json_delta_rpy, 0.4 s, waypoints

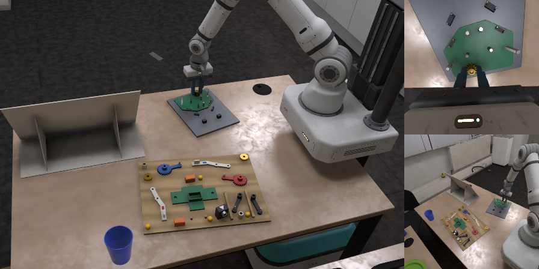R 427 -329 39, 0 0 -100, 100 7 0, 22. Base. Camera 895 994 1076, -27 -69 -67, -95 30 6

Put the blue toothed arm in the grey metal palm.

{"arm": {"position": {"x": 0.3, "y": -0.1, "z": 14.3}, "rotation": {"roll": 0.0, "pitch": 0.0, "yaw": -0.1}, "grip": 0.29}, "base": {"forward": 0.1, "left": 0.0, "turn_left": 0.0}}
